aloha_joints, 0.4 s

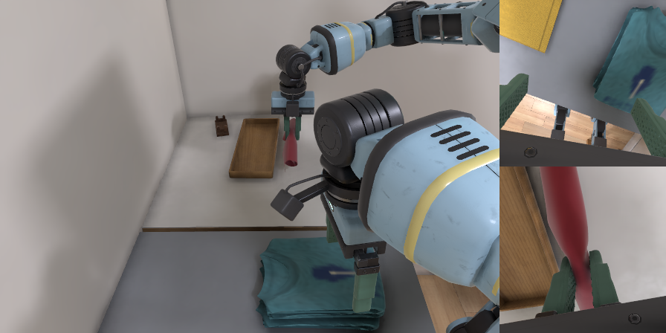R joints 61 74 -52 91 -102 80 -65, 439 -522 79, 3 1 -100, -98 21 -3, 16. L joints 108 26 -84 96 -90 95 -109, 484 92 229, 0 0 -100, 0 -100 0, 110. Torso joints 468. Base. Camera 621 466 656, -5 -83 -56, -99 11 -8
[1.884, 0.451, -1.472, 1.682, -1.569, 1.666, -1.910, 1.00, 1.062, 1.294, -0.905, 1.587, -1.779, 1.399, -1.128, 0.14, 0.468, 0.000, 0.000, 0.000]

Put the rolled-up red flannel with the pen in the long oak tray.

[1.884, 0.452, -1.471, 1.683, -1.568, 1.666, -1.910, 1.00, 1.238, 1.068, -0.895, 1.070, -1.874, 1.439, -1.444, 0.10, 0.468, 0.000, 0.000, 0.000]
